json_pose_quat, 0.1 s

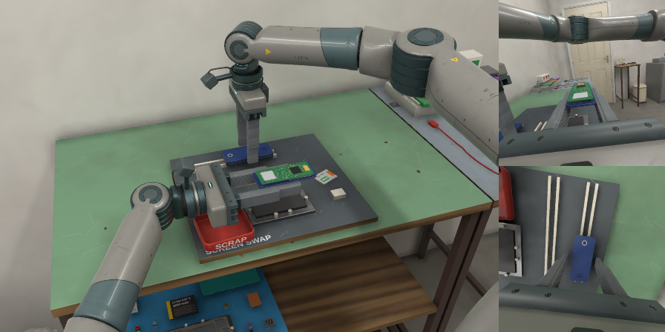R 776 -242 44, 0 0 -100, 93 -37 0, 64. L 569 -176 112, -37 -93 0, -93 37 0, 47. Base. Camera 61 319 671, 63 -50 -60, -63 -78 -1
{"right": {"position": [0.776, -0.242, 0.044], "rotation": [0.001, -0.829, -0.560, 0.001], "gripper": 0.064}, "left": {"position": [0.569, -0.176, 0.112], "rotation": [0.586, 0.397, -0.585, 0.395], "gripper": 0.047}, "base": [0.000, 0.000, 0.000]}

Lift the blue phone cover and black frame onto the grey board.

{"right": {"position": [0.770, -0.239, 0.081], "rotation": [0.000, -0.828, -0.560, 0.001]}, "left": {"rotation": [0.586, 0.397, -0.585, 0.396], "gripper": 0.037}}
